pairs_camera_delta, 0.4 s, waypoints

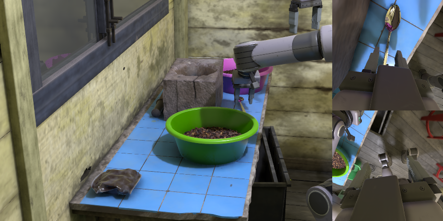R 472 -284 1889, 3 94 35, 85 -21 49, 94. L 289 -40 2072, 0 77 64, 100 -3 4, 42. Camera 747, -3 -94 -35

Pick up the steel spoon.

R: position x=+0 y=+0 z=+0 | L: position x=+1 y=+26 z=+8 rotation rx=+0.0 ry=+0.3 rz=+0.6 grip=-12
